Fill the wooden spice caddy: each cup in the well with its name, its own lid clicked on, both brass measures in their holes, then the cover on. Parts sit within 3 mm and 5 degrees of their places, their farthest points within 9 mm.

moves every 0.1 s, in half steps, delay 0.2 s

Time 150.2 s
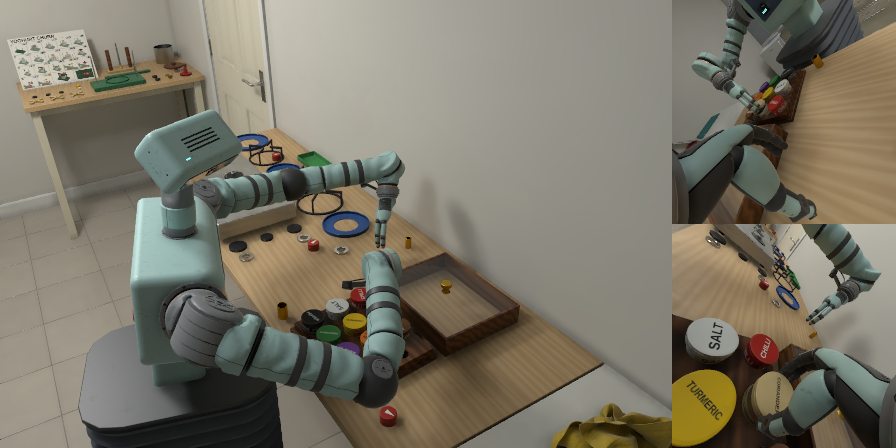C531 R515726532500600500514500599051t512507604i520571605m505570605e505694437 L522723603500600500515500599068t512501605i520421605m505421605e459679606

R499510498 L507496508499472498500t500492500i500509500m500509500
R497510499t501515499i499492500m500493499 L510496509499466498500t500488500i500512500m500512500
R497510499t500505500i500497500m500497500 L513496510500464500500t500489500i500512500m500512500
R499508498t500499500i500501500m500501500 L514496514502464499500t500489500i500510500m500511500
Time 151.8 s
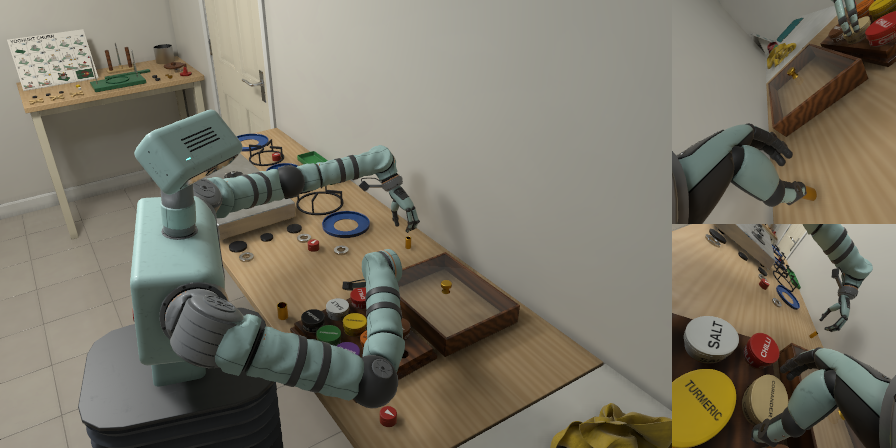C531 R515726532500600500514500599069t513499604i520580605m505580605e505694437 L539723619499600500426500567031t513483605i520438605m505438605e457678608

R497500499501482502500t500513500i500488500m500488500 L507508508502470499500
Rt500512500i500488500m500488500 L503510501502476499500
R498498496t500504500i500495500m500495500 L498510496500486500500
Rt500504500 L497508497
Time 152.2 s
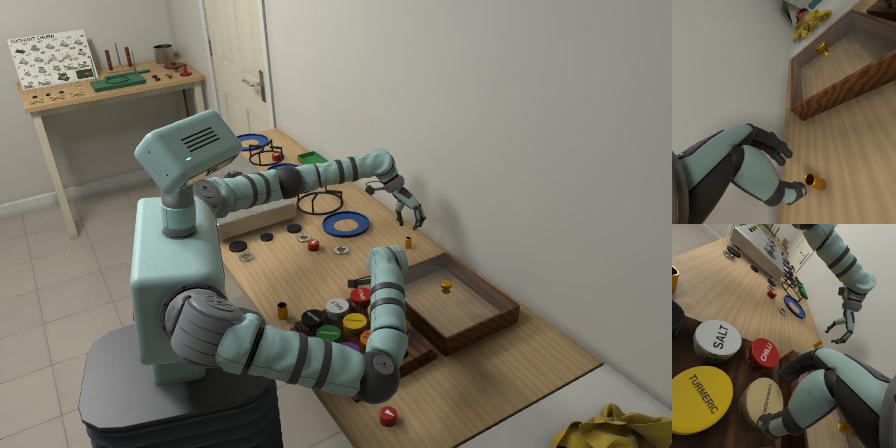C531 R515725532500600500502500600047t513510604i520569605m505569605e505692438 L543725622500600500411500545032t513483605i520438605m505438605e455679609

Rt500499500i500498500m500498500 L498504496
Rt500503500i500495500m500495500
Rt500504500
Rt500502500i500499500m500499500
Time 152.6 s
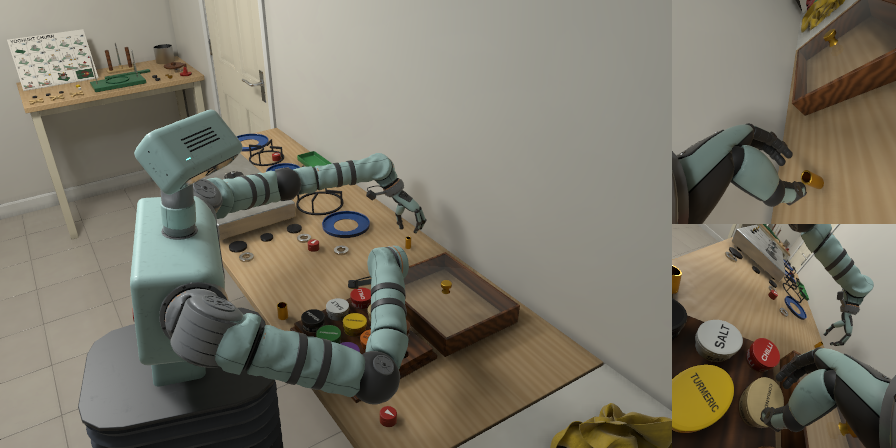C531 R515725532500600500502500600035t513516604i520563605m505563605e505692437 L543727622500600500408500540032t513483605i520438605m505438605e454681609

Rt500508499i500496499m500497499
Rt500501500i500499500m500499500
R499500498t500504499i500497499m500497499 L497496497
R498514496t500499500i500501500m500501500
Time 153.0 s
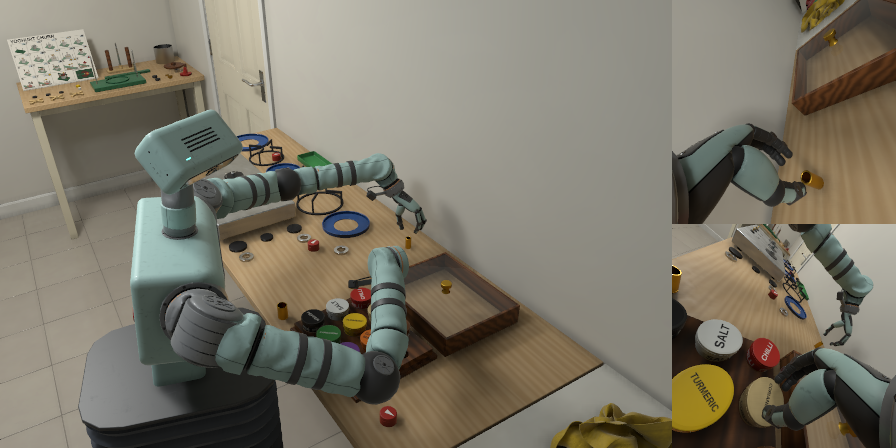C531 R515725532500600500502500600028t513519604i520559605m505559605e505692437 L544728622500600500408500540032t513483605i520438605m505438605e454681609

R497528497501500497500
R497528499
R498526496m500501501
R498526496
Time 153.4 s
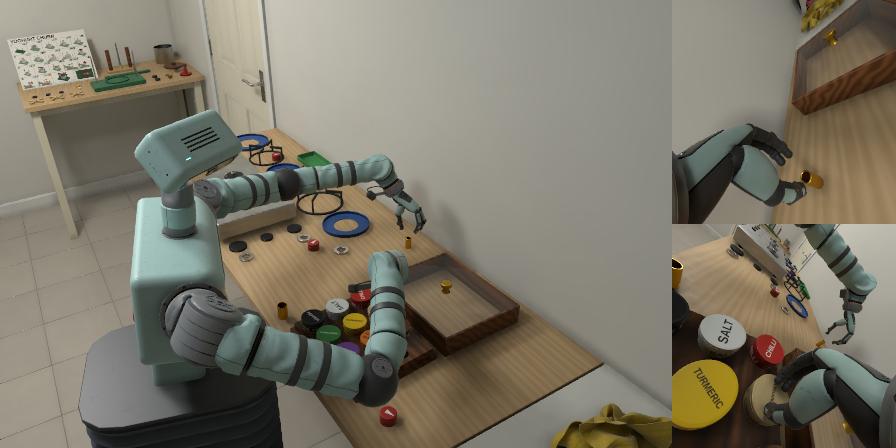C531 R515728532500600500502500600024t513521604i520557605m505558605e504694437 L543728622500600500408500540032t513483605i520438605m505438605e454681609

R499522498t501505500i500499500m500497500
R499504498t501512498i500495500m500494499
R503484492t502518496i499493499m500492498
R520476468t501515496
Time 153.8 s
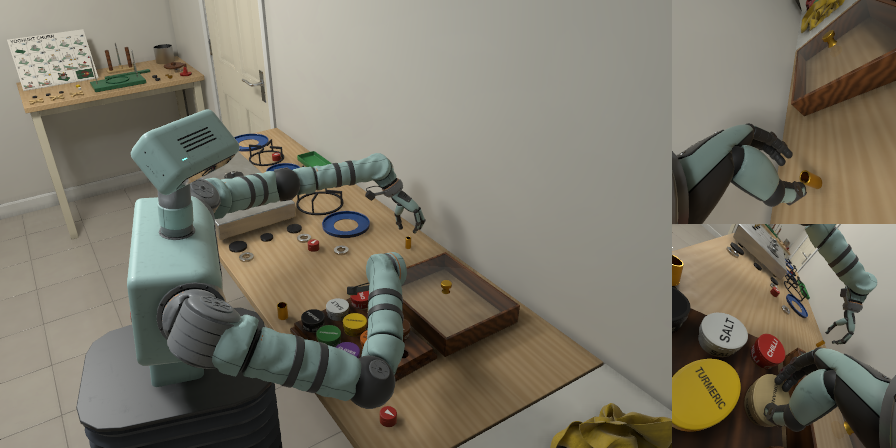C531 R515728532501600501502499600025t512520604i520557604m505558605e504695437 L543727622500600500408500540032t513483605i520438605m505438605e455681609

R532476442t499491502i500504501m500505501
R538490429
R539504430
R524516458
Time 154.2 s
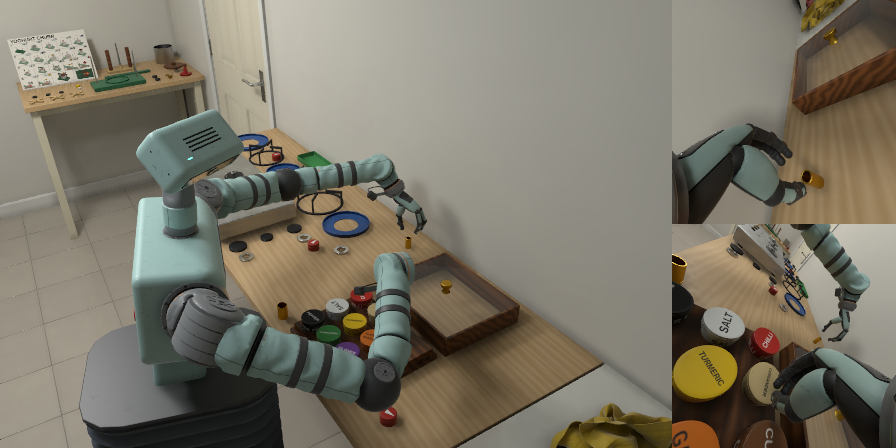C531 R519725526501600500502500600005t514534601i519552604m505552603e505692431 L544728623500600500408500540032t513483605i520438605m505438605e454681610

R508522488e493520499
R502522499
R497526499
R497528499i500502500
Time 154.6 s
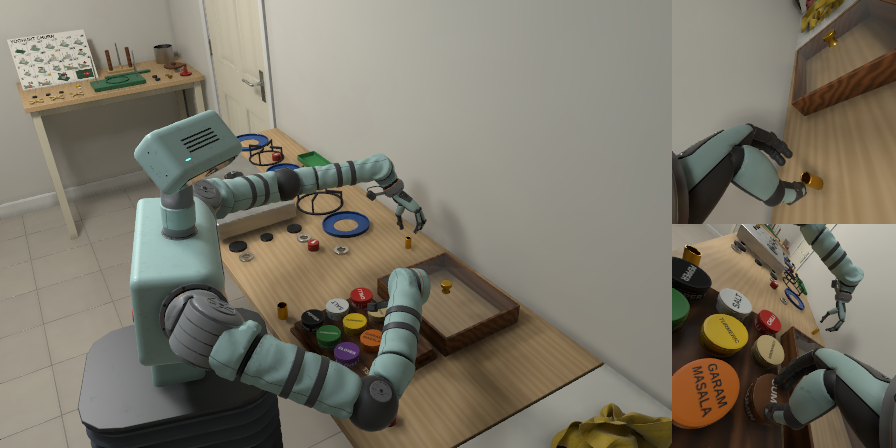C531 R525728516501600501502499600025t512520604i520557605m505559605e503694424 L543727622500600500408500540032t513483605i520438605m505438605e454681610

R499524498i501502500
R499504498t501500501i501503501
R494484496
R468476480t501506499i500498500m500497499
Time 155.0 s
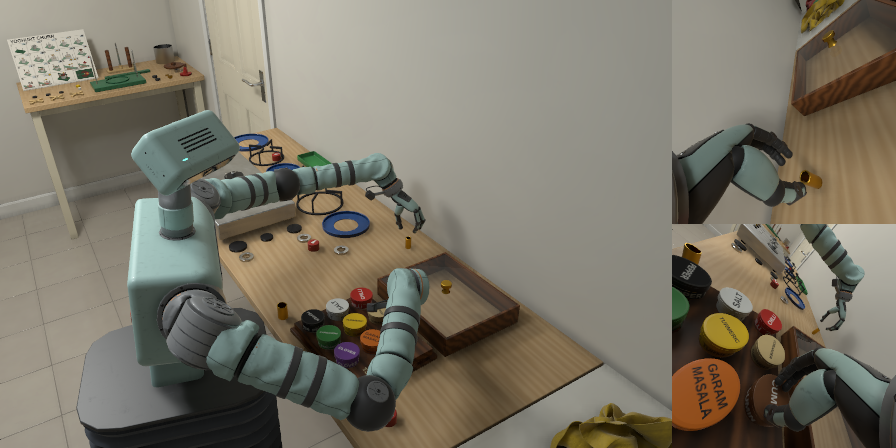C531 R525728516501600500502500600026t512520604i519557605m505559605e503694425 L543727622500600500408500540032t513483605i520438605m505438605e455681609

R439478460t501500500i500499500m500500501
R424492451t500499500
R430504455m500501501
R459516473
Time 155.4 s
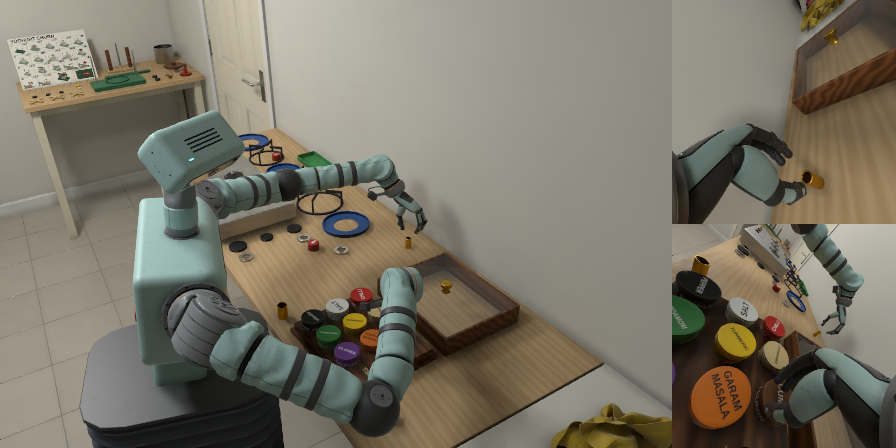C531 R517725511501600500502500600023t513522604i520558605m505558605e501693415 L544728622500600500408500540032t513483605i520438605m505438605e454681610

R486522493
R497524499
R499528498t500501500i500501500
R499528498
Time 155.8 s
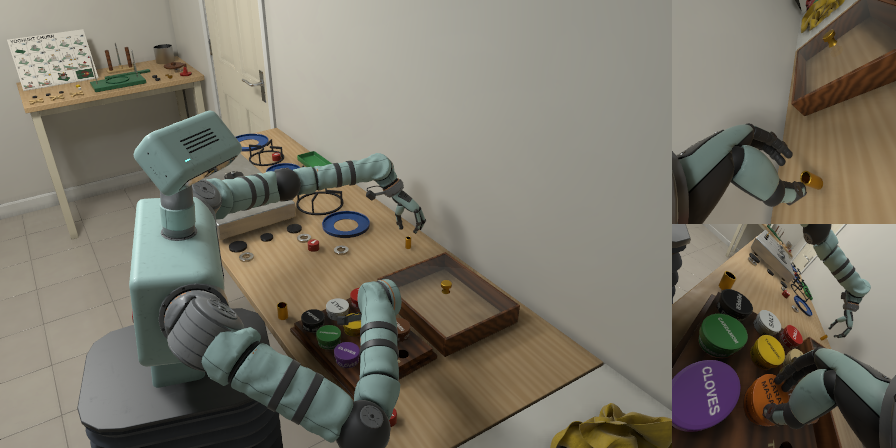C531 R509728506501600501502499600026t513519605i520558605m505558605e499695412 L543727622500600500408500540032t513483605i520438605m505438605e454681610

R499524498i500502500m501501500
R501506497
R495486493t501502500e498498496
R470478480m500501500
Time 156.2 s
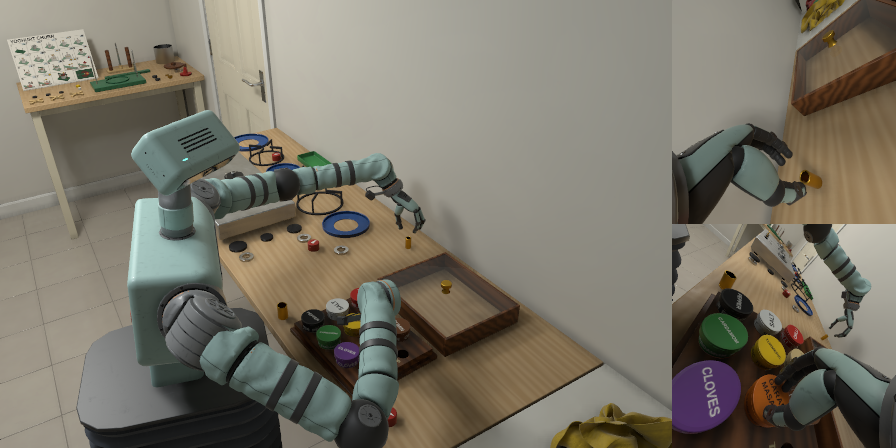C531 R509728507501600500502500600026t512519604i520557605m505558605e499695412 L543727622500600500408500540032t513483605i520438605m505438605e455681609

R439478462
R427492454t500499500
R434506455
R461516473m500499500
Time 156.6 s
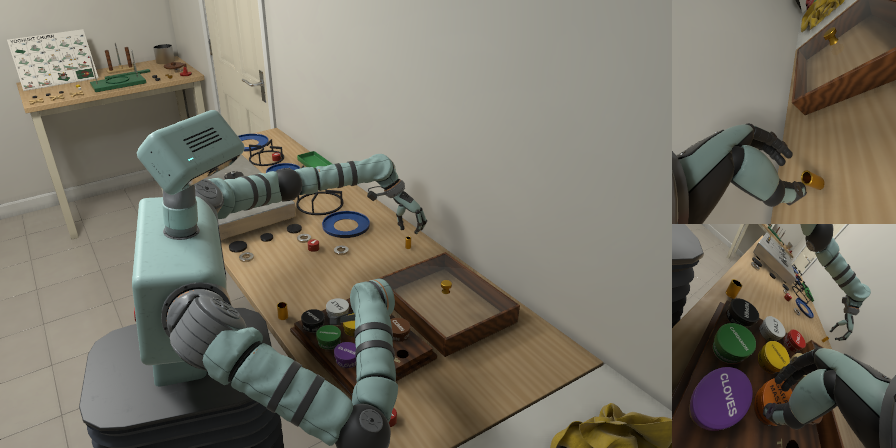C531 R503725502501600500502500600026t513521604i520559605m506559605e498693407 L544728622500600500408500540032t513483605i520438605m505438605e454681610

R488522492
R500524500
R500528500t500501500
R499528498t500504500i500499500m500499500
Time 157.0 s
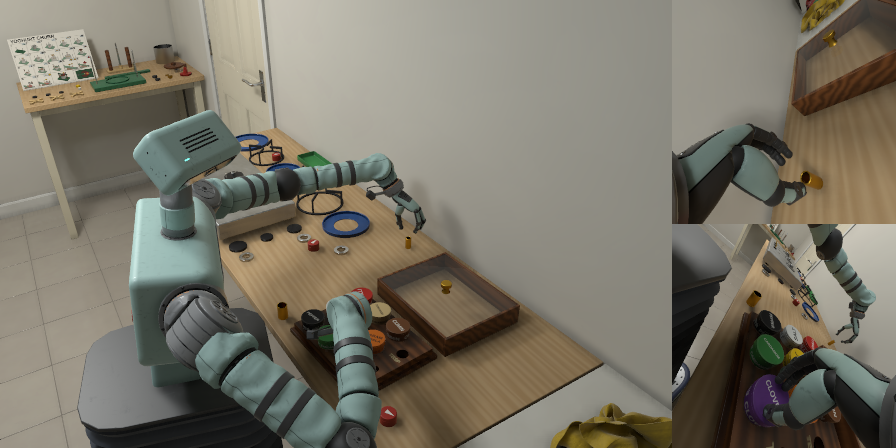C531 R494728496501600501502499600027t513519604i520559605m506558605e493695401 L543727622500600500408500540032t513483605i520438605m505438605e454681609

R500524496t501511498i500497500m500496499
R501506497t502518496i500494499m500493498
R498486501t502520495i500492499m500493498
R478478526t501513497e517504532
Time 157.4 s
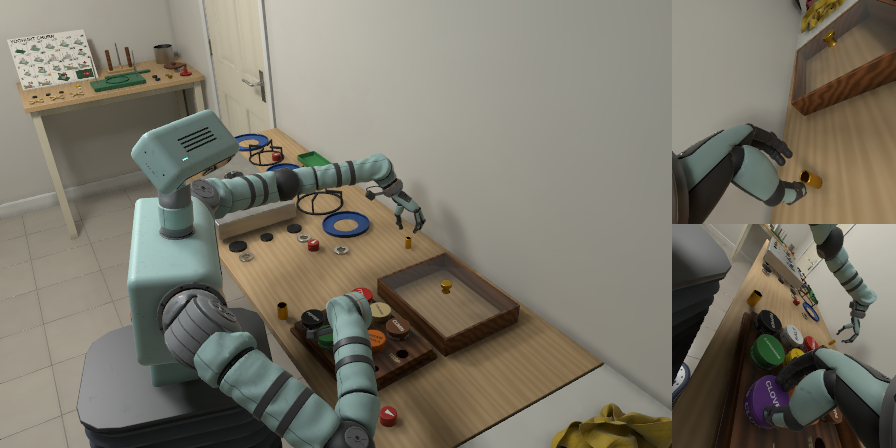C531 R494728497501600500502500600026t512519604i519558605m505557604e493695401 L543727622500600500408500540032t513483605i520438605m505438605e455681609

R457478554t499488503i500505501m500507502e526514563
R449492566e525522578
R452504563m500507502e515524574
R472514537e503524544
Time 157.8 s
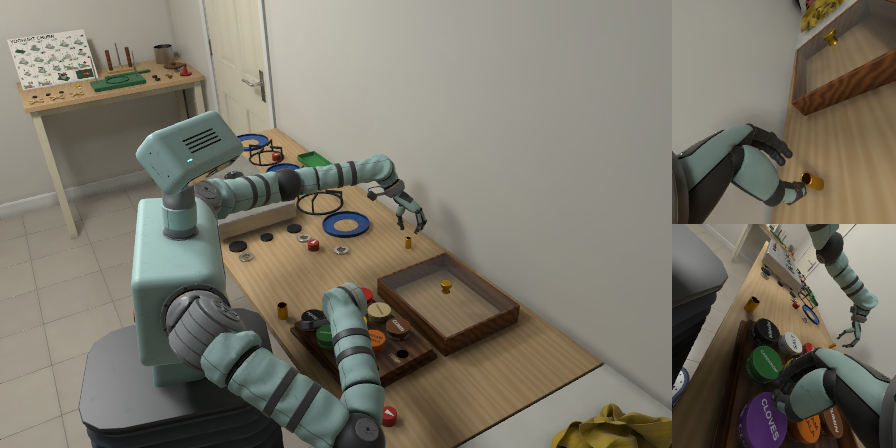C531 R490726503500600500502500600004t514535601i519552604m505552603e497696408 L544728622500600500408500540032t513483605i520438605m505438605e454681610

R491520510
R498524496
R500528496
R500528496i501500501m500500501
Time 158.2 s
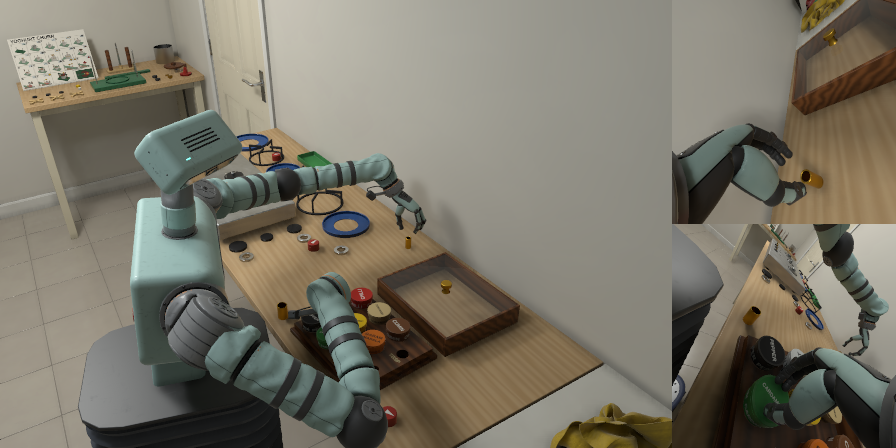C531 R484728512501600500502500600025t513520604i520558605m505558605e499700418 L543728622500600500408500540032t513483605i520438605m505438605e454681610

R500524496t501503500m500499500
R500506496t501509499i500497500m500496499
R500488496t502516496i500494499m500493498
R498484496t501515496i499493498
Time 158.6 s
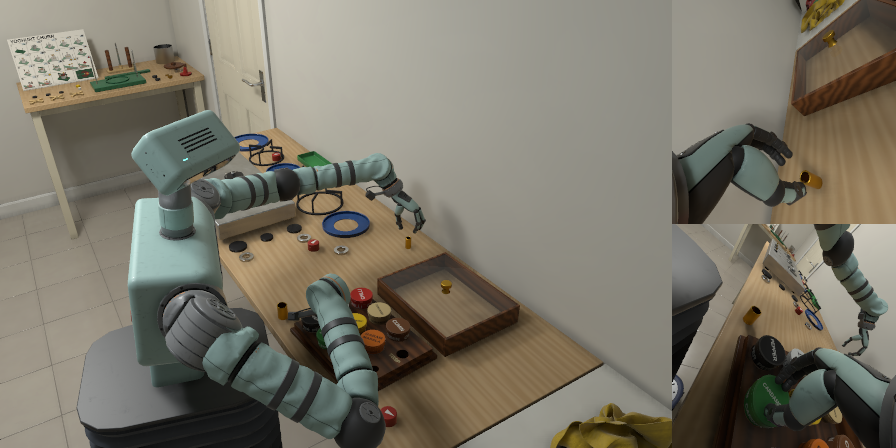C531 R484728512501600500502499600025t512521604i520558605m505558605e499700418 L543728622500600500408500540032t513483605i520438605m505438605e455681609

Rt499493501i500502500m500503501
Rt499487503m500506502
hold
R505496502
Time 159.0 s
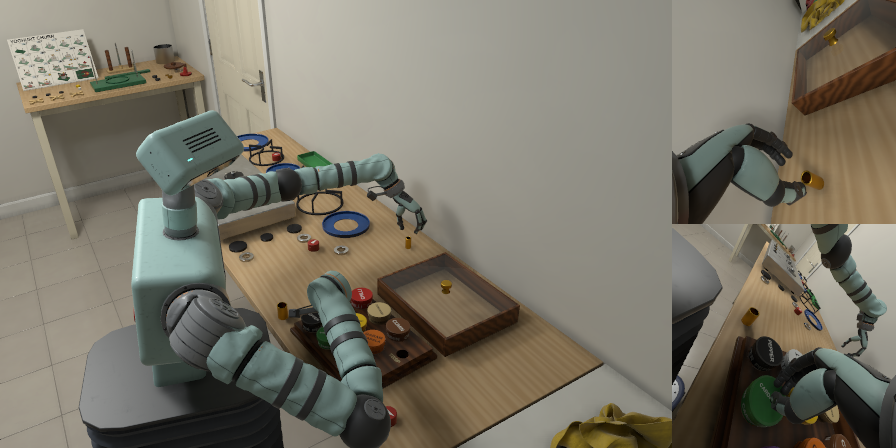C531 R484726512501600500502500600012t513530602i519555604m505555604e499699418 L544728622500600500408500540032t513483605i520438605m505438605e454681610

R532490520
R558486537501500502500
R567494544
R562506542500500500500e504504537
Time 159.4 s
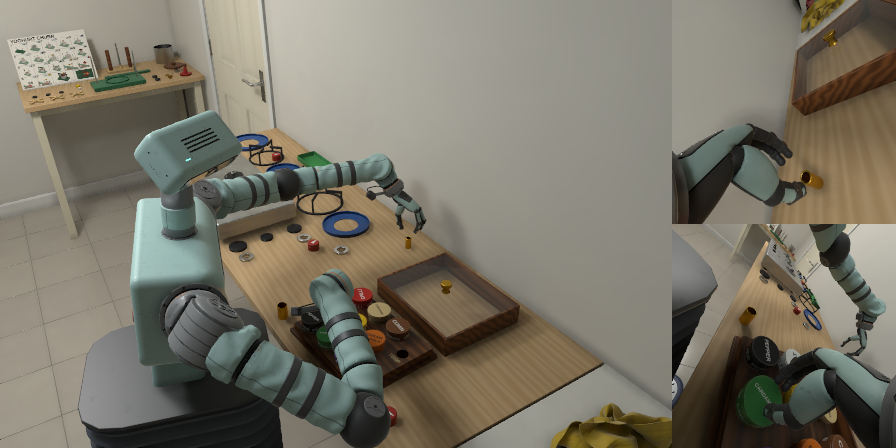C531 R487726514501600500502500600026t513520604i520558605m505559605e500698420 L543727622500600500408500540032t513483605i520438605m505438605e454681610

R538516524
R510520504
R498522496
R497526497
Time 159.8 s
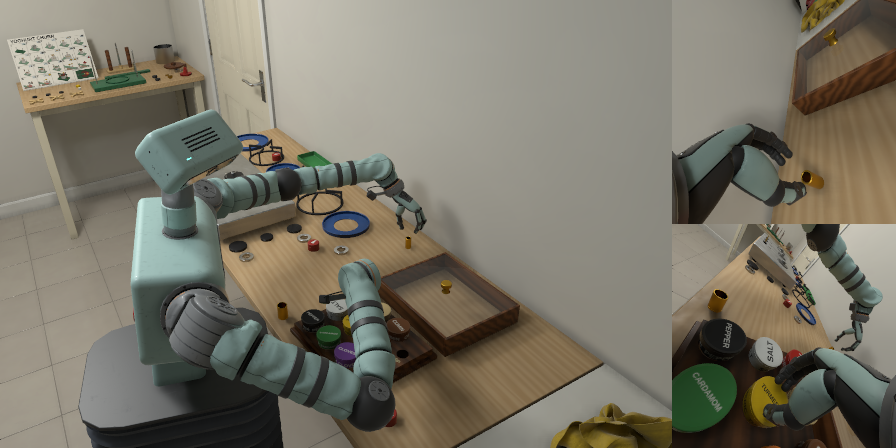C531 R500727522499600500502500600026t513520604i520558605m505559605e502697427 L544728622500600500408500540032t513483605i520438605m505438605e454681609

R498526496t500501500i500501500
R498522496t501507499i500498500m500498499
R501504497t502513498i500495500m500494499
R501484502t502519496i500492499m500492498
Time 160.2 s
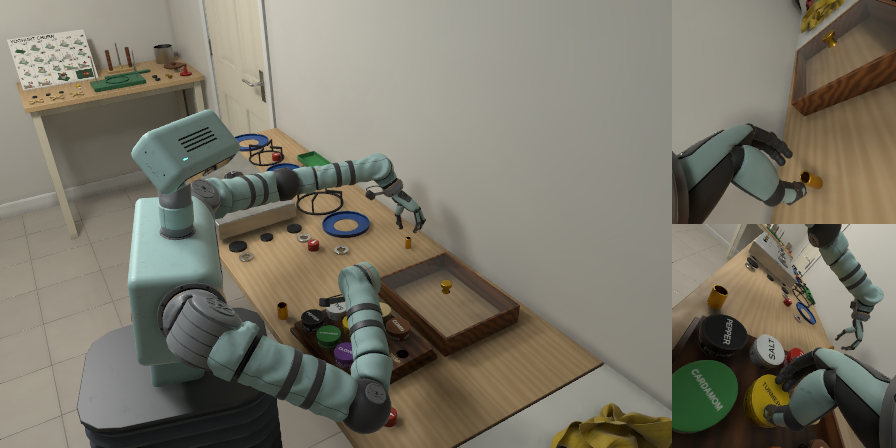C531 R499728522500600500502500600026t512520604i519558605m505559605e501698427 L543727622500600500408500540032t513483605i520438605m505438605e455681609

R506476530
R507476560t499490502i501504501m500505502
R508486572
R511494575
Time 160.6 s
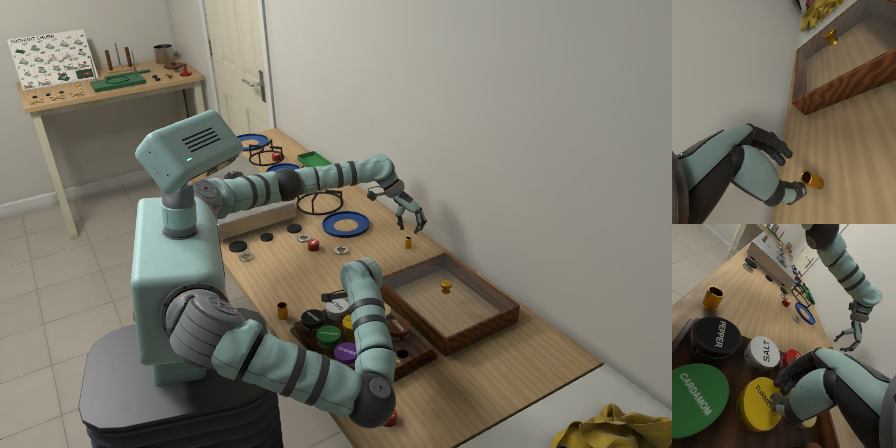C531 R501726527499600500502500600003t514536600i519551604m505551603e504695434 L544728622500600500408500540032t513483605i520438605m505438605e454681609

R514502576
R513508570
R508516540
R500520511
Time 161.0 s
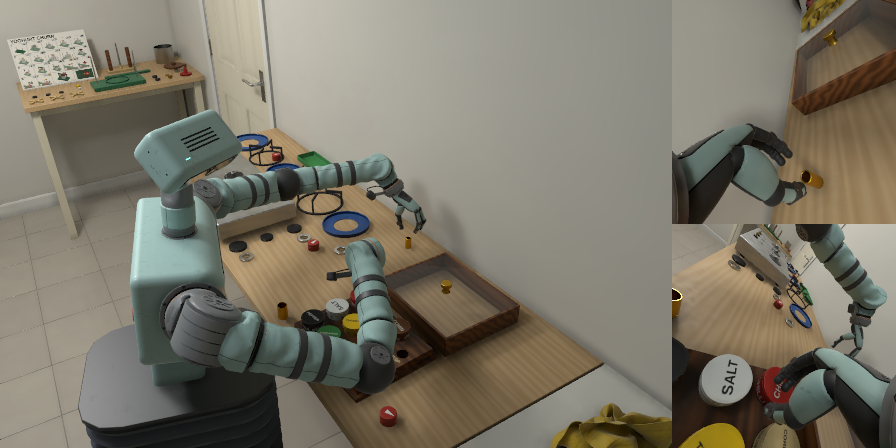C531 R504725542499600499502501600025t512521604i520558605m505559605e504694447 L543728622500600500408500540032t513483605i520438605m505438605e454681609

R498522496
R498526494t500501500
R498528496
R498522496m501500500
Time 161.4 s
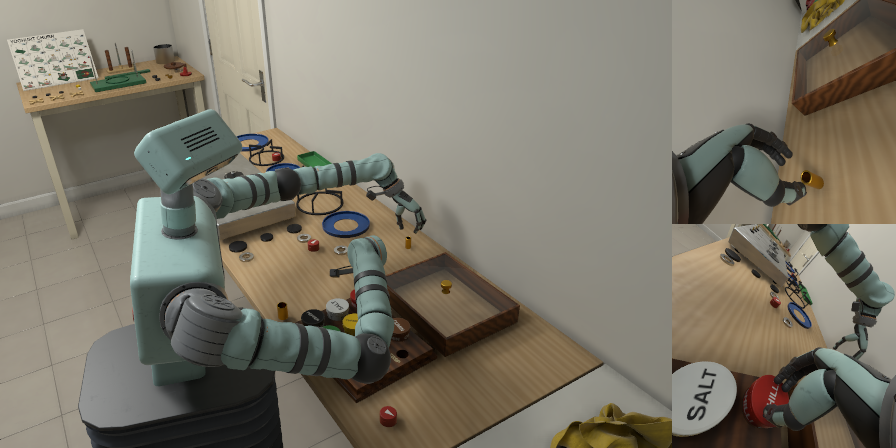C531 R505728548500600500502500600026t512520604i520558605m505558605e503695452 L543727622500600500408500540032t513483605i520438605m505438605e454681609

R498504496t501501501e498508501
R495484493e502500499
R469476476t501500501
R440478458
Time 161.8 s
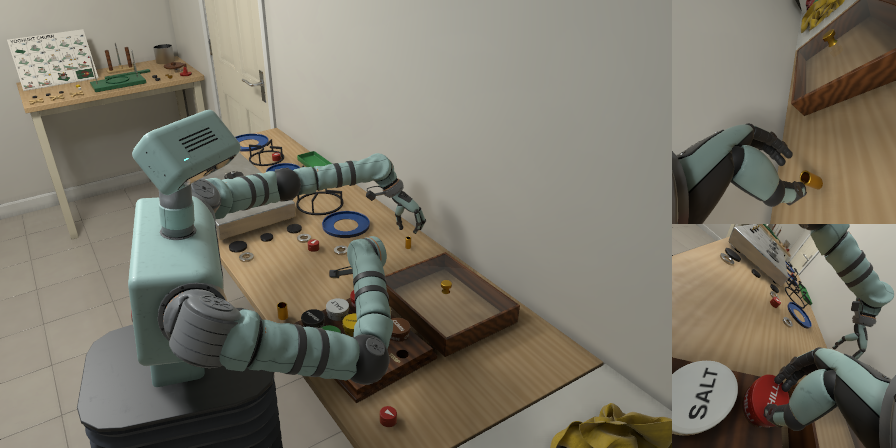C531 R505728548500600500502500600026t512520604i520559605m505559605e502696452 L543728622500600500408500540032t513483605i520438605m505438605e455681609

R427492448
R432504450
R459516469
R485522489t500500499
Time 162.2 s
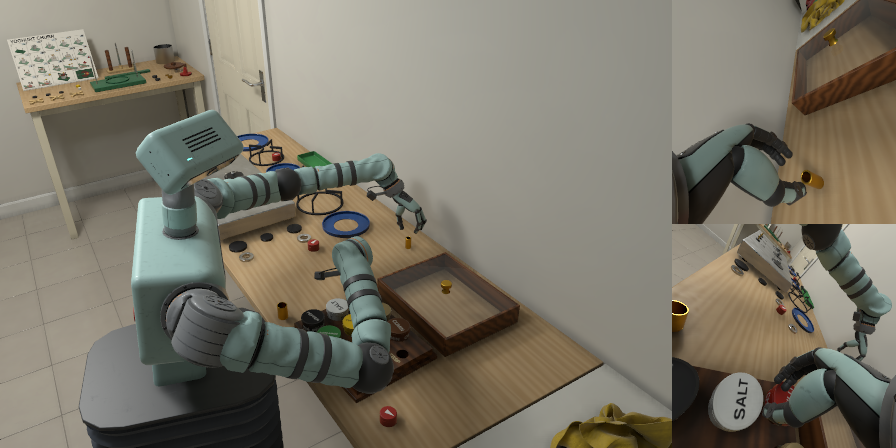C531 R494725541500600500502500600026t513520605i520559606m506559605e503696446 L543728622500600500408500540032t513483605i520438605m505438605e454681610

R497524499
R499526498
R500526496t500501500
R500522496
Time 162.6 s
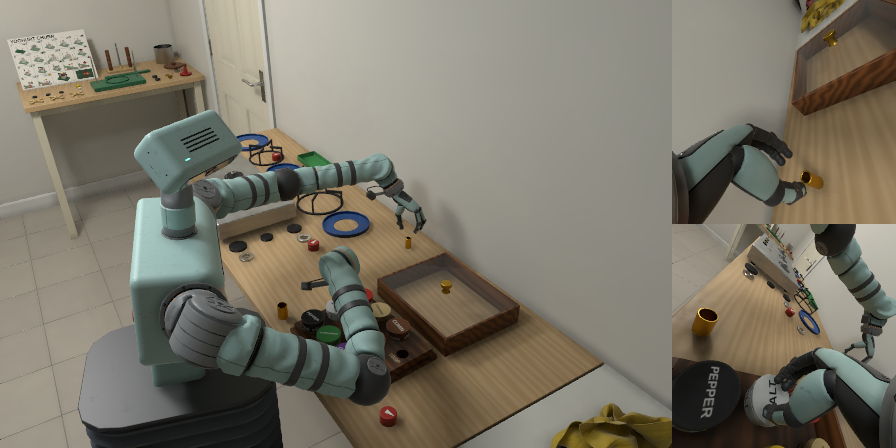C531 R489728537500600501502499600027t513519604i520558605m506558605e502699443 L543727622500600500408500540032t513483605i520438605m505438605e454681609

R501504497t501506499i499497499m499497499
R496484495t501513497i499493498m499494498
R472476479t502517496i499491498m499492498
R443478461t500496501i500503501m500502501
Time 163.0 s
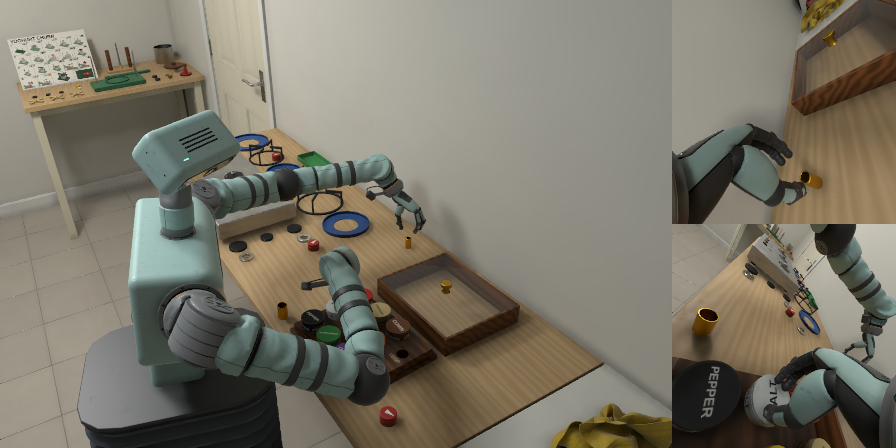C531 R489728537499600500502500600023t513522604i520558605m505557604e503698443 L543728622500600500408500540032t513483605i520438605m505438605e455681609

R428492451i501506502e493512477
R433504456e489522479
R459514473
R487522490
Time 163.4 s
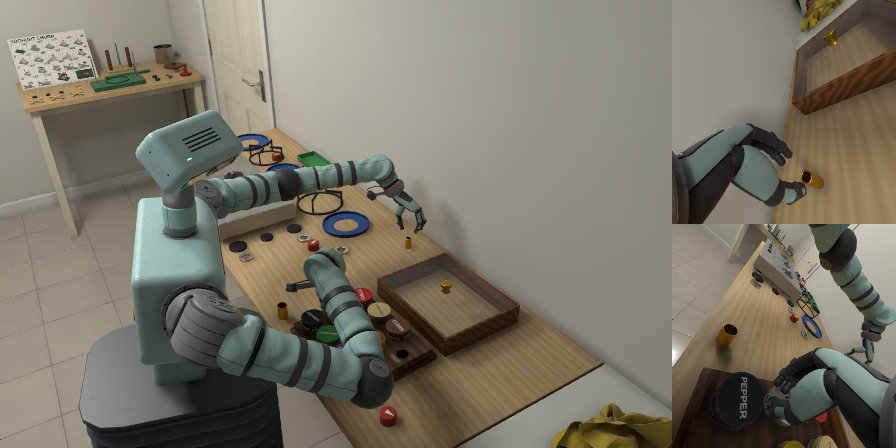C531 R479725530500600500502500600018t513525603i520556605m505556604e502699439 L543728622500600500408500540032t513483605i520438605m505438605e454681610

R499524498
R499526498
R501526497m500501501
R501522497
